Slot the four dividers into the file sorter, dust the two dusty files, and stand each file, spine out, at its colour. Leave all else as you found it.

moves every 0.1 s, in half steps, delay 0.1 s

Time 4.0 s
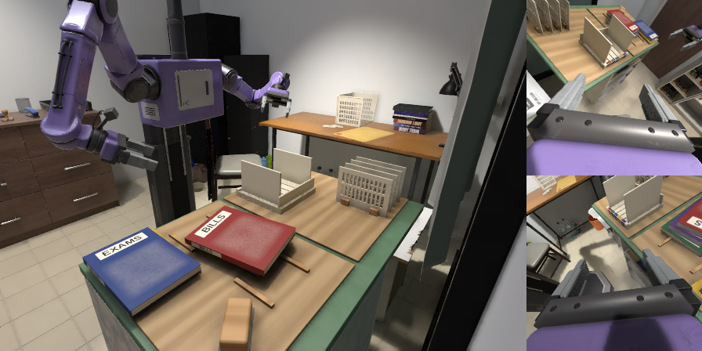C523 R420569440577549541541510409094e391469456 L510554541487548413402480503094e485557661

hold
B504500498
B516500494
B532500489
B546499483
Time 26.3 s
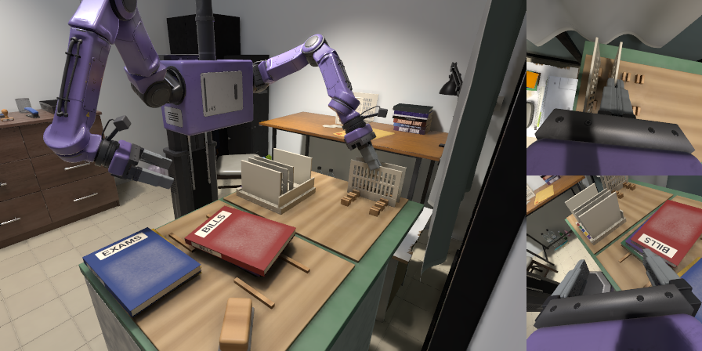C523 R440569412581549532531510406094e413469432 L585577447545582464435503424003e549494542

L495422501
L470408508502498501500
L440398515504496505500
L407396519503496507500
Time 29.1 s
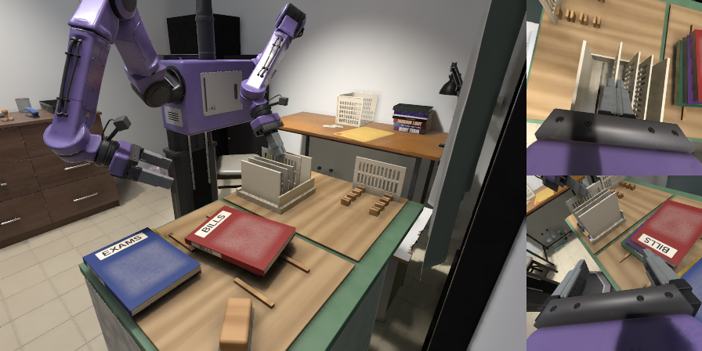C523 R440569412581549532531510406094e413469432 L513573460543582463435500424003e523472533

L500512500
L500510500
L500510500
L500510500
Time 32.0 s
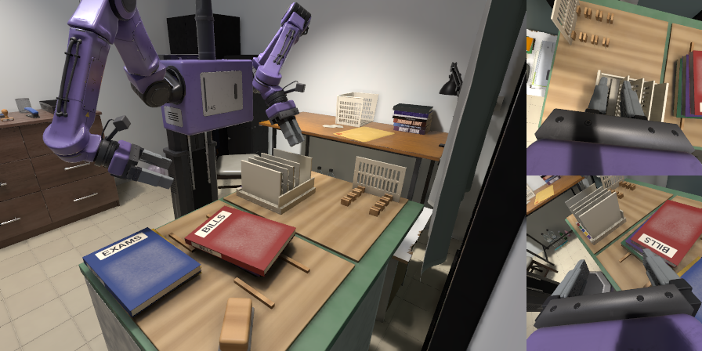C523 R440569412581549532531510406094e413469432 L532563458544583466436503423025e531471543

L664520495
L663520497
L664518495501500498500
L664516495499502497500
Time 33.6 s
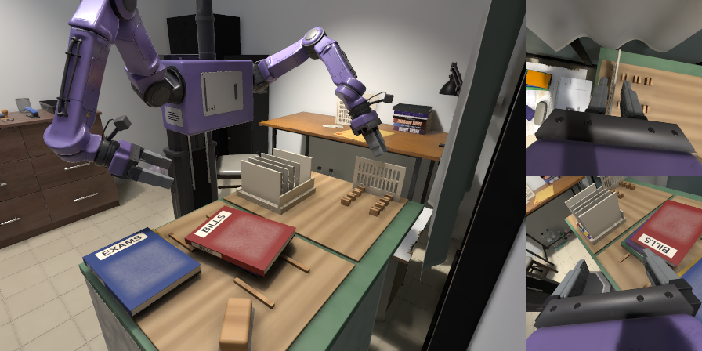C523 R440569412581549532531510406094e413469432 L591570456545582465435504424025e550489549

L504548493
L504550498e503520483
L502536501e502512489
Le500504496
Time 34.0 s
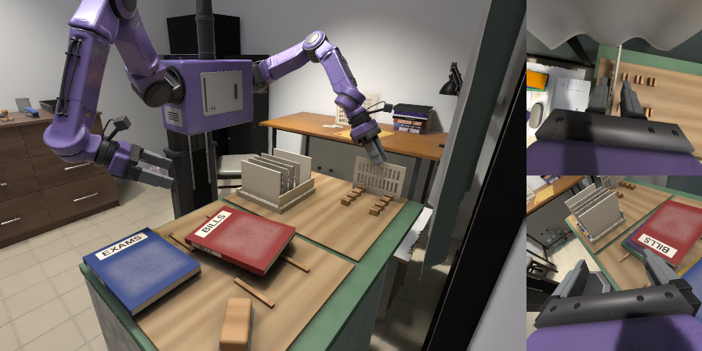C523 R440569412581549532531510406094e413469432 L591578455546582465435504424025e551493546

hold
L498500499498500499475
hold
L500500500
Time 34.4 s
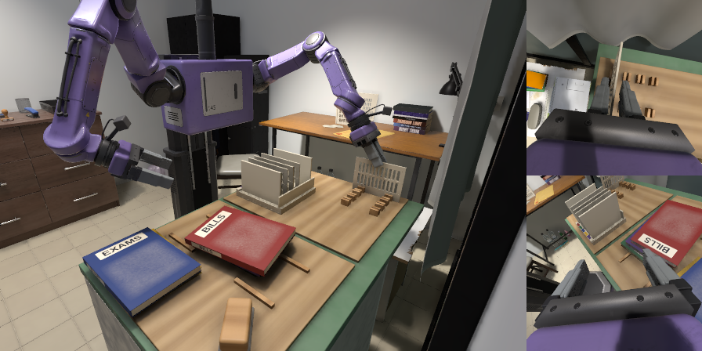C523 R440569412581549532531510406094e413469432 L591579455546581464435503424003e551493546

hold
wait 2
L500474500
L500450500
L500428500
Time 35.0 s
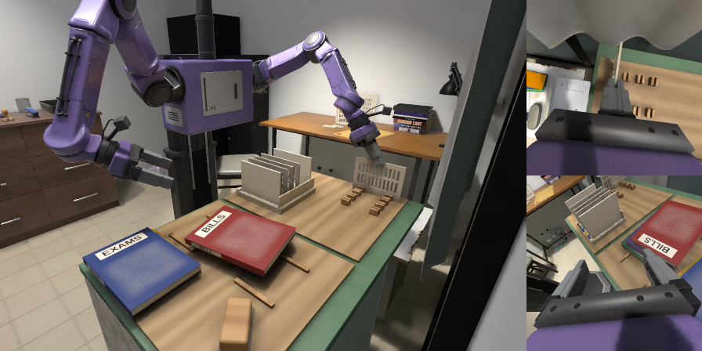C523 R440569412581549532531510406094e413469432 L591577455546581464435503424003e550491547

L492424498499498502500
L458422477490490506500
L416424457479480508500
L373442447475478511500e455452478
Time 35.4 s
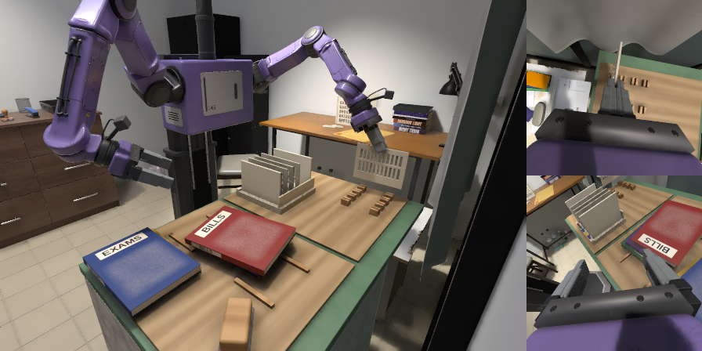C523 R440569413581549532531510406094e413469432 L588564453546581463437499422003e547485549

L350462455480482509500
L339480476489490507500
L336490498
L341494529502502501500
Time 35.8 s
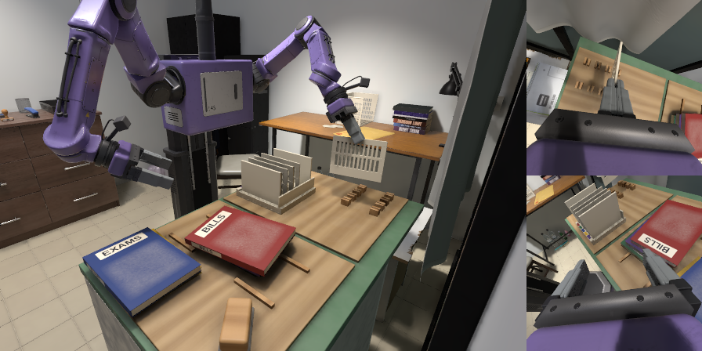C523 R440569412581549532531510406094e413469432 L562557446546578458446488417003e538477545

L345496552507508500500
L354502576513514498500e454450522
L363510588516518496500e456454523
L376524582517518494500e457464509
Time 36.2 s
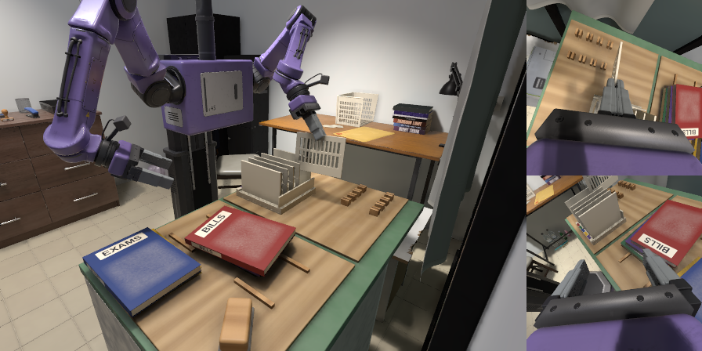C523 R440569412581549532531510406094e413469432 L536556455545580459441491419003e530468548

L391538565516516496500e463480487
L428568539511510497500e475504460
L465590516e487522443
L491576504
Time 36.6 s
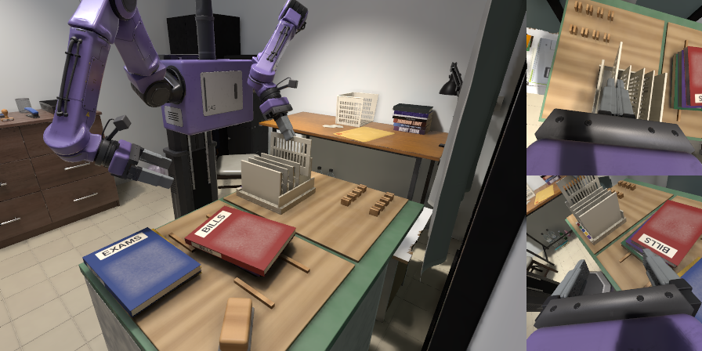C523 R440569413581549532531509406094e413469432 L519564466544581462435500424003e525467543

hold
hold
L499500502
hold
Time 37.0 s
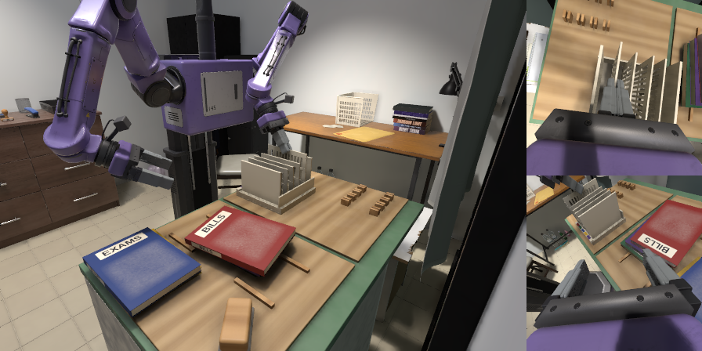C523 R440569413581549532531509406094e413469432 L518572466543582462435500424003e525469540

hold
L501504498
L500508500
L499510502
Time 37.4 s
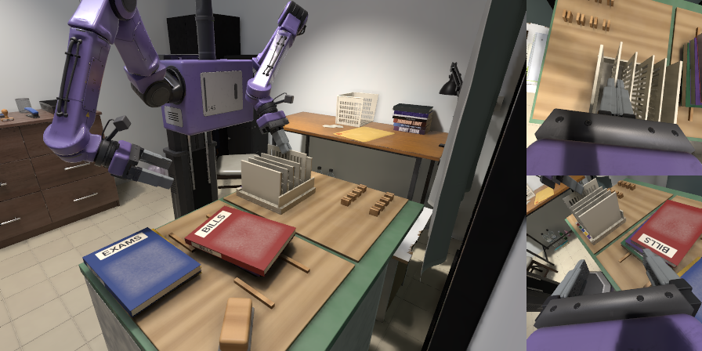C523 R440569412581549532531510406094e413469432 L518572466543582462435500424003e525469539

L499510502
L500512500
L502512501
L502512501
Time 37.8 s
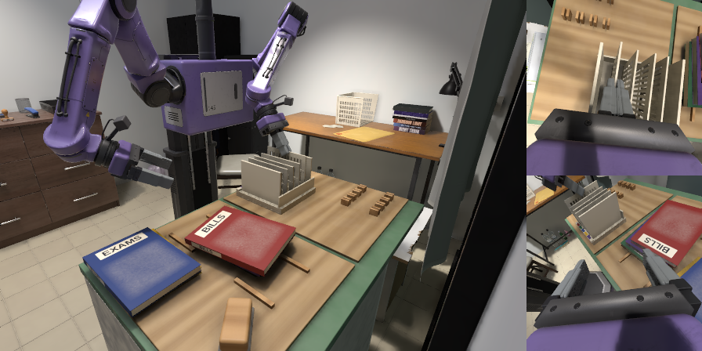C523 R440569412581549532531510406094e413469432 L518574466543582462435500424003e525470538

L500512500500502500500
L500512500
L500512500
L500512500
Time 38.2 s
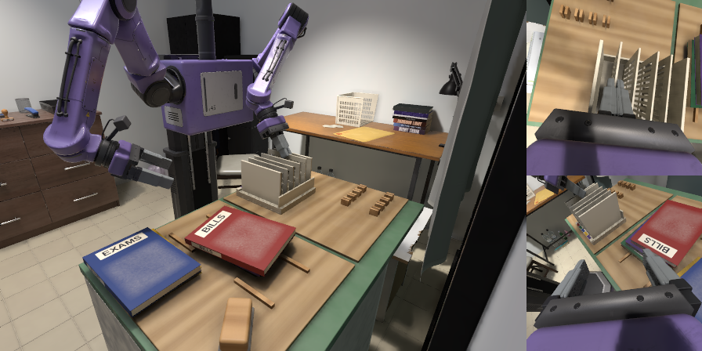C523 R440569412581549532531510406094e413469432 L518576466543582462434500425003e525471536

L499512502
hold
hold
L500500500500500500500
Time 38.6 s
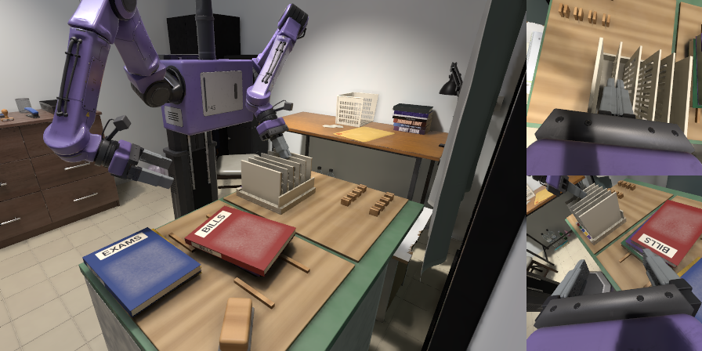C523 R440569413581549532531509406094e413469432 L518577466544581461434500425003e525472536

hold
hold
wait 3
L500500500502500501500
R502502497499500502500
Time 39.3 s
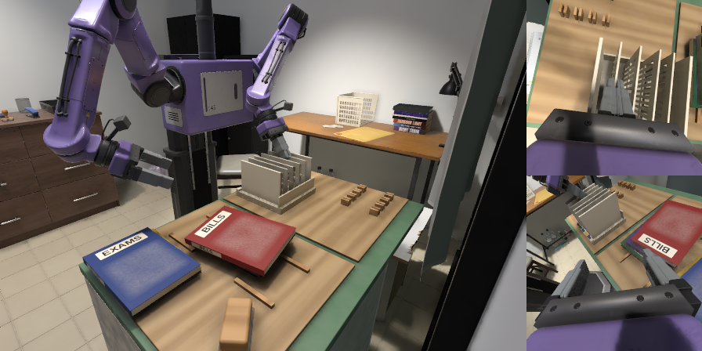C523 R440569412581549532531510406094e413469432 L518577466544581461434500425003e525472536

R506506490498500503500
R515514479496502507500e503504495
R524522468492502509500e504506493
R532528454490504513500e505508491
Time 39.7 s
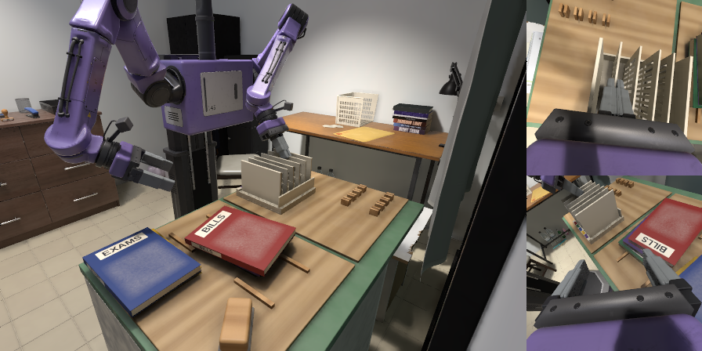C523 R442571409580552530531509405094e414469431 L518577466544581462434500425003e525472536

R541534443487506513500e509512489
R551536430484508516500e512512488
R562538420480510518500e513514487
R573538409475512518500e515516486
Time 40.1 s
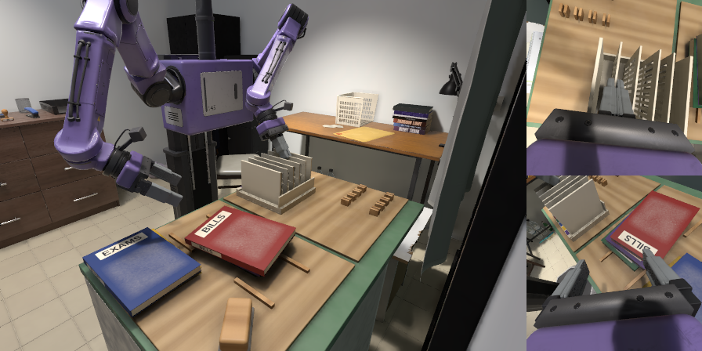C523 R450577398576561523527503404094e415472429 L518577466544581462434500425003e525472536

R587534398473516519500e515518486
R596528390469520517500e516520484
R607516382467524516500e516520484
R615502378465528512500e519520483
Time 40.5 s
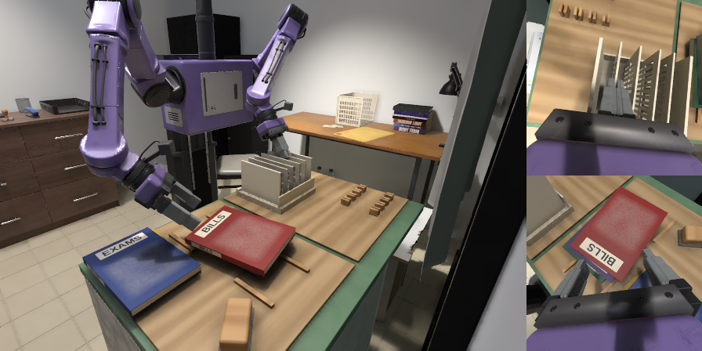C523 R466582380570571504517489402094e418475426 L518577466544581462434500425003e525472536

R623486376463534508500e518522485
R626468375462540505500e516524484
R625452377462546501500e516526484
R618432380465550496500e515526483
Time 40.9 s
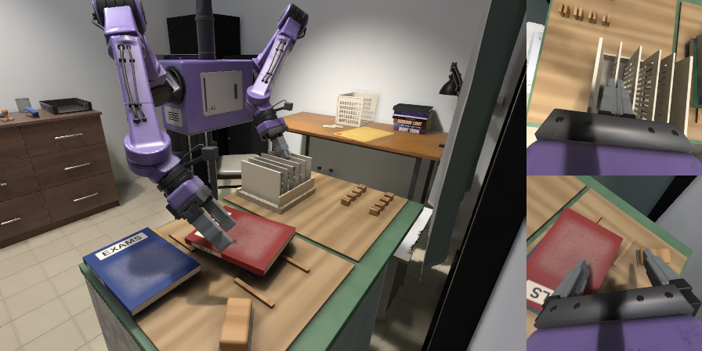C523 R488579358565572475497469405094e422480423 L518577466544581462434500425003e525472536

R608416385470556491500e513528482
R592402392475560487500e510528483
R574390400480566483500e508528484
R551386411485570482500e504530481
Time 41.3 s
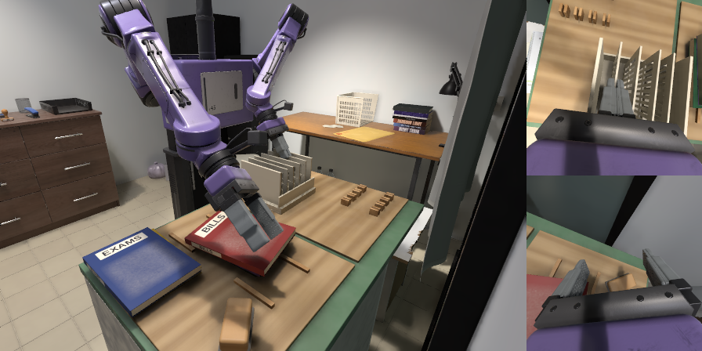C523 R506562337552561440460456420094e426484421 L518577466544581462434500425003e525472536

R528386421492572479500e503530483
R505394433498574476500e506528485
R485404447504574474500e509526489
R470418461511572474500e509524489
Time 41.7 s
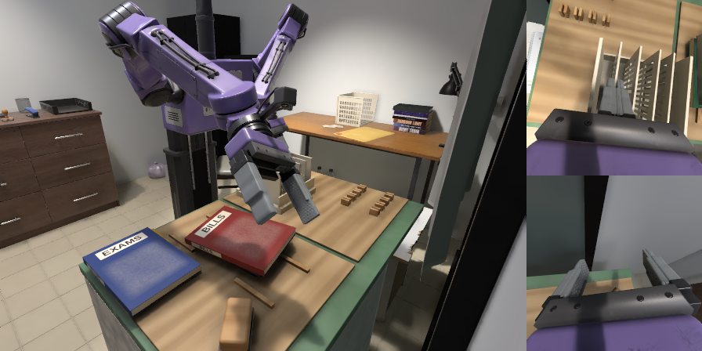C523 R507544326529555422424464446094e426489418 L518577466544581462434500425003e525471536

R457434474517570475500e508522491
R450448486523568474500e508520491
R445462498526564476500e507518492
R445474507528558477500e507516492
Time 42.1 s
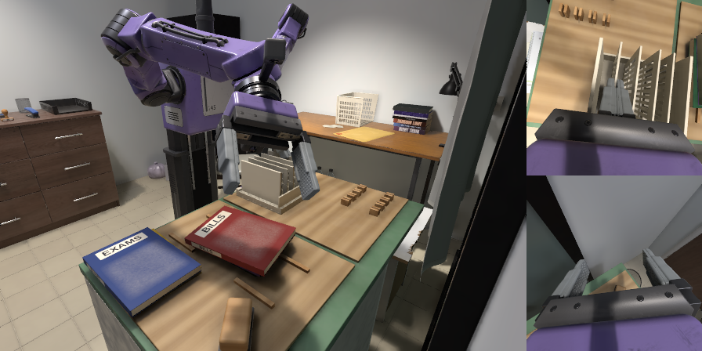C523 R498535324506563422404482478094e427493417 L518577466544581462434500425003e525471535

R448484513528552480500e506516494
R452490518529546482500e503516495
R460496520528542484500e505516496
R467500520525536485500e505512496
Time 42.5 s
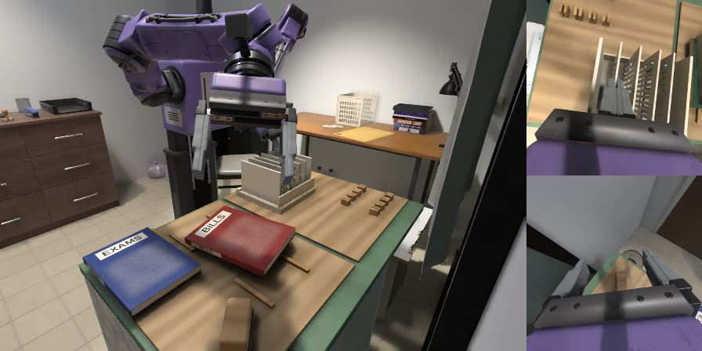C523 R490533327494575434400495503094e428495416 L518577466544581462434500425003e525472536

R474500520522528487500e504508498
R479502515517520491500e501506498
R486500512511514493500
R493500508507508497500
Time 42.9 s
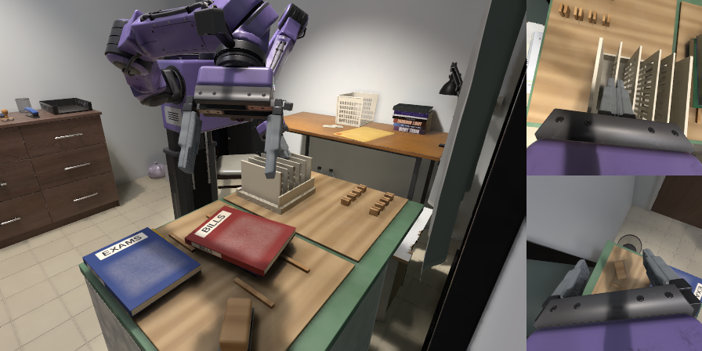C523 R487533329491581442401500514094e428496415 L518577466544581462434500425003e525472536

hold
hold
hold
R501530498500500500492 L500502500500500500515
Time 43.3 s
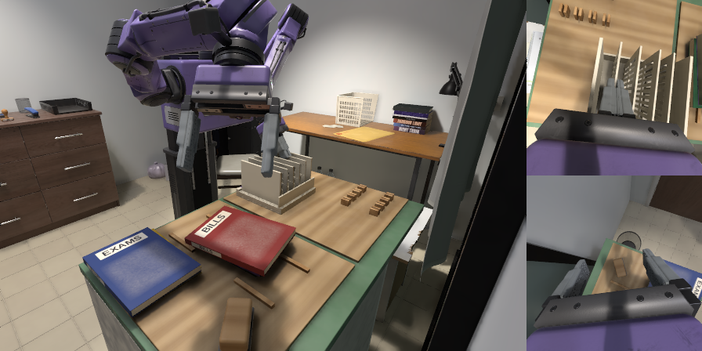C523 R486533330491582444401500516094e428496415 L518577466544581462434500425003e525472536

R502558497502500501484 L500496500
R502582497 L500476500
R502584497502502501493 L500450500
R501584498 L502432501
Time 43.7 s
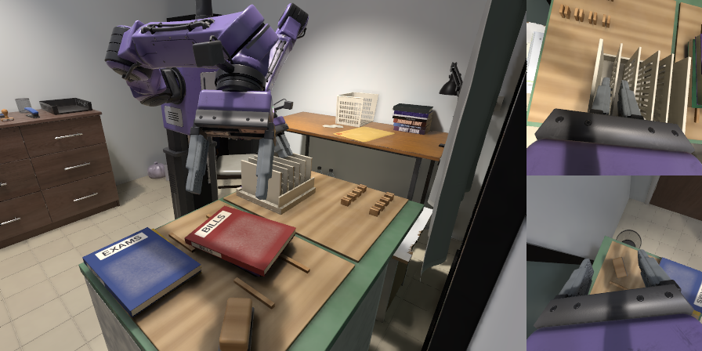C523 R487545329490582444401499516071e428501413 L518574466544581462434500425018e525470538

R500582500 L506424506501498503513
R500582500 L534420525500492507500
R500584500 L567416547501484514512
R500584500 L598424566500478519500
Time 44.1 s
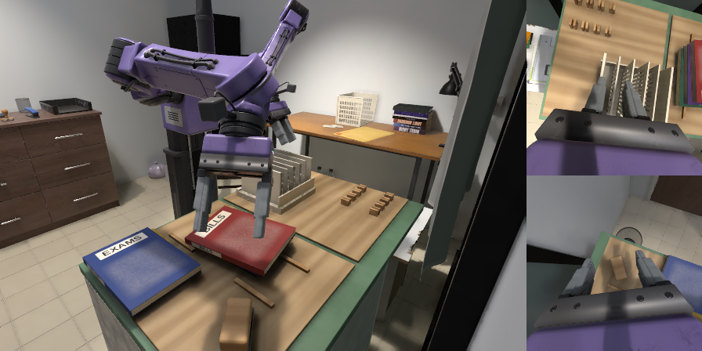C523 R487561329490583445401499517071e427506412 L525558471542584464439497421043e529466551

R502582504 L613436577498476522513e555506642
R502582504 L621452582496476523500e550522642
R501582503498498499500 L623464583494478522504
R497580501 L626472582492480521500
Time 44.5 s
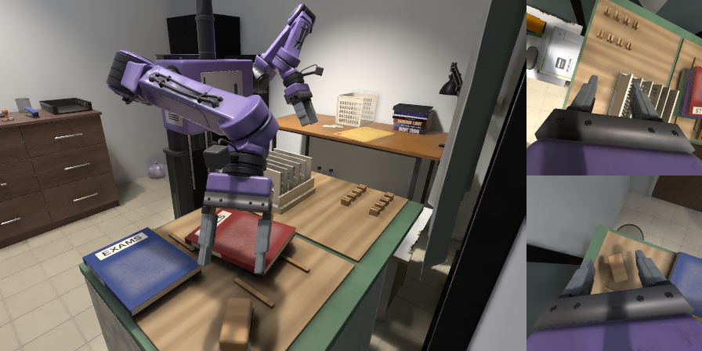C523 R487574329490582444401499517071e428512411 L543550483535588467449488415060e539469576

R498576503 L628480581491480518500
R498566503 L630482582488480516500
R500554504498500499500 L629486584487480513500e531596616
R499534502 L627486583486482512500e529616611
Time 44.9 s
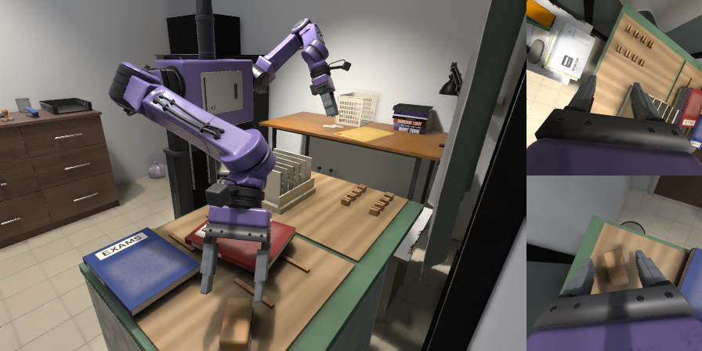C523 R487587330490582444401500516071e428518410 L567546498529588463462475411060e544481598

L628486586485480510500e525630599
R500504500 L628484590484480507500e510628588
L626482594485480502500e500622574
L624482600483482497500
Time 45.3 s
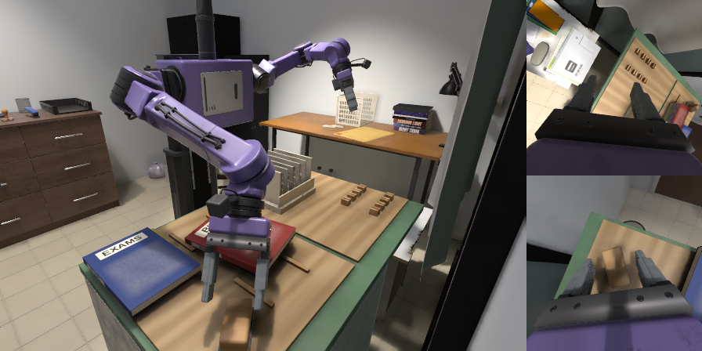C523 R487588330491582443401500516071e428519410 L586543511528586458472466410060e547503614

L619482601482482494500
L607482599485482491500
L589484588487484490500
L557490560
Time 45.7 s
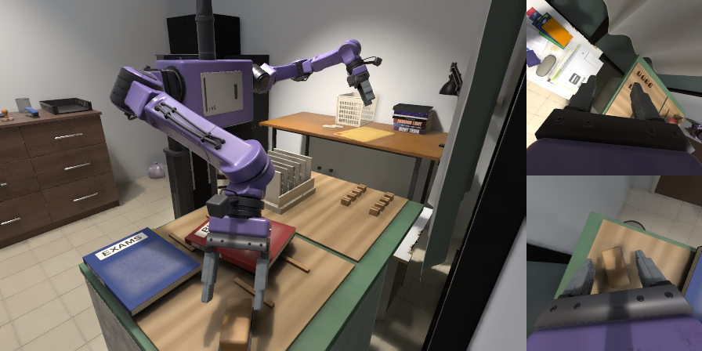C523 R487588330491582443401500516071e428519410 L606540529537580452479457412060e544519623

L529496529496494495500
L509498508
hold
hold
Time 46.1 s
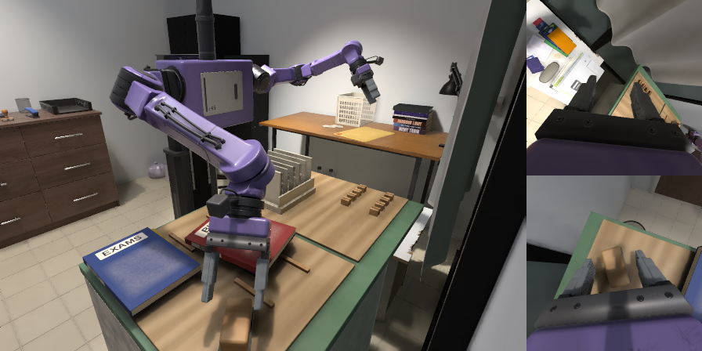C523 R487588330491582443401500516071e428519410 L609540531538579452480456412060e543522624

R503524502500490500500
R507548504500482500500
R507566504500482500500
R503562502
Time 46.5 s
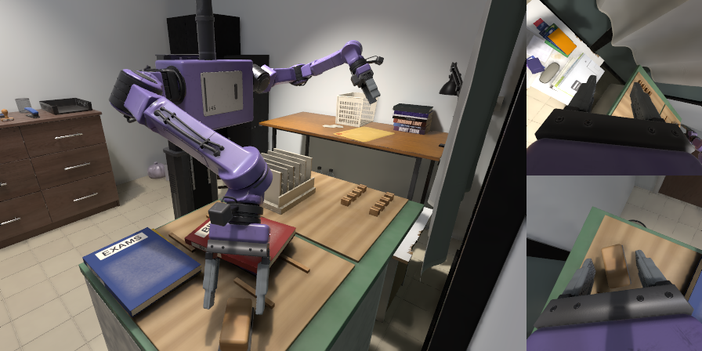C523 R487595330495582443400500509071e428522410 L609540531539579452480456412060e543522624

R502540501
R502518501
hold
R500500500500498500460
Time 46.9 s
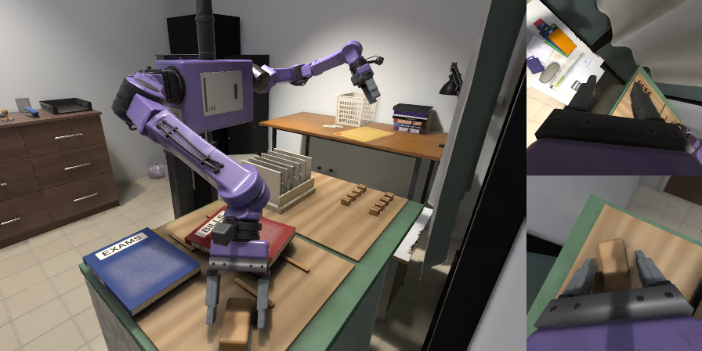C523 R488600330496582443400500508071e428524410 L609540531539579452480456412060e543522624

R500500500500498500460
R500500500500500500460
hold
hold
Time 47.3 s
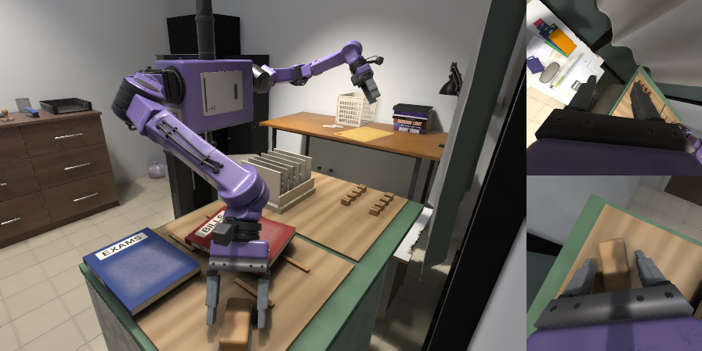C523 R488600330496582443400500507071e428524410 L609540531539579452480456412060e543522624

hold
R500500500500500500460
R500500500500500500490
R500500500500500500490
R500500500500500500490
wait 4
R500478500
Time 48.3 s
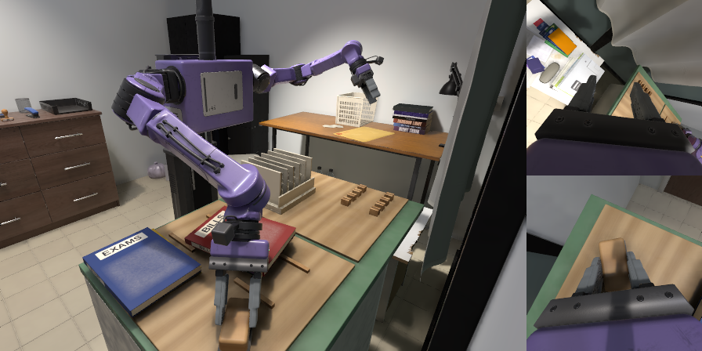C523 R488600330496582442400500507043e428524410 L609540531539579452480456412060e543522624

R500456504503496499500
R509430528507478500500
R515420560512456500500
R523426595513440498500
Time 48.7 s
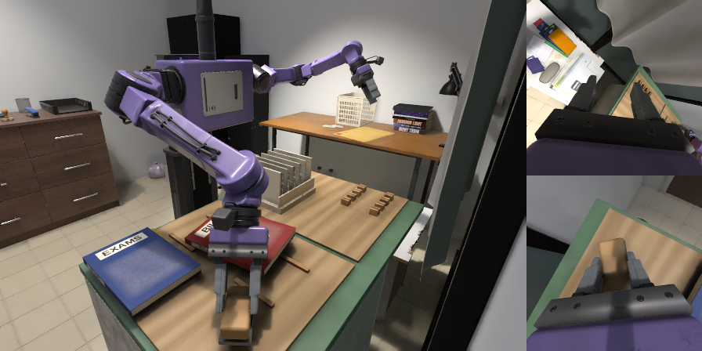C523 R489590334502583445400500496043e422518409 L609540531539579452480456412060e543522624

R521440617511434497500
R520460635509432496500
R517474643508432495500
R514486648504434493500
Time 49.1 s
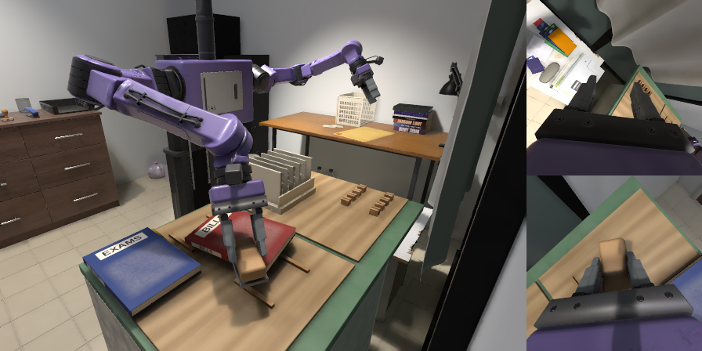C523 R493581359526586456412503453043e404512409 L609540531539579452480456412060e543522624

R509492650502436492500
R503496651499436490500
R500496649497438489500
R498498636497444489500
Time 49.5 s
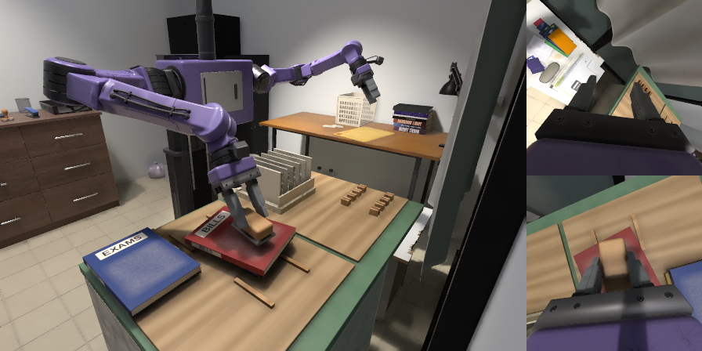C523 R494580384546583468435507424043e389514411 L609540531539579452480456412060e543522624

R498496617497454489500
R499498576497470493500
R498500538
hold
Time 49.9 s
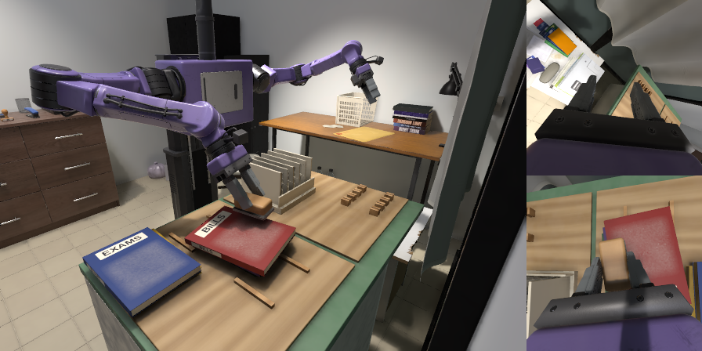C523 R493580397553581475449508414043e382517413 L609540531539579452480456412060e543522624

hold
hold
R502518501503500499500
R504536500
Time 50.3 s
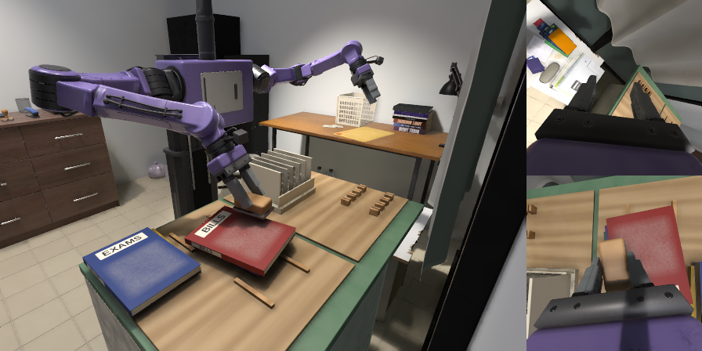C523 R493580397554581476449508414043e382517414 L609540531539579452480456412060e543522624

R503542499
R499532497
R490516485
R479512469
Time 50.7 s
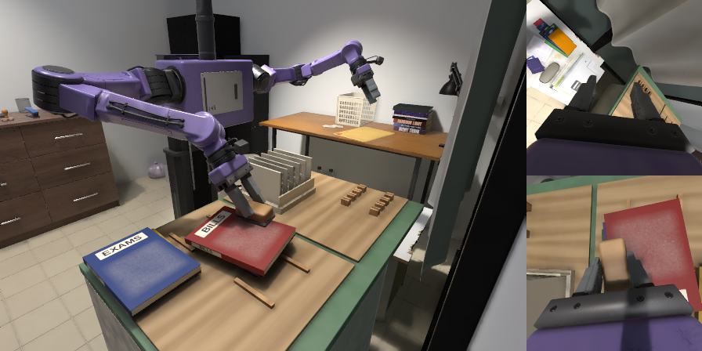C523 R494585397554581476449509414043e383518413 L609540532539579452480456412060e543522624

R466514445
R455516424
R449516414
R447518410
